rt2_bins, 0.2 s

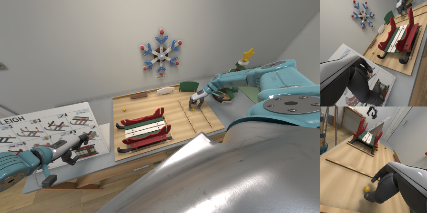R 336 -503 59, -13 9 -99, 58 81 0, 21, tips 15 22 125, 15 72 125, 7 44 74. L 398 157 166, 0 -1 -100, -70 71 0, 27, tips 16 -18 107, 16 -76 108, 6 -43 74. Base. Head -35 52. Camera 96 -43 652, 51 -35 -79, -57 -82 0

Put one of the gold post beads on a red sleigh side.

0 128 128 128 136 139 102 200 128 128 128 128 128 128 128 128 128 128 128 128 128 128 128 184 128 128 128 128 128 128 128 128 128 128 128 128 128 128
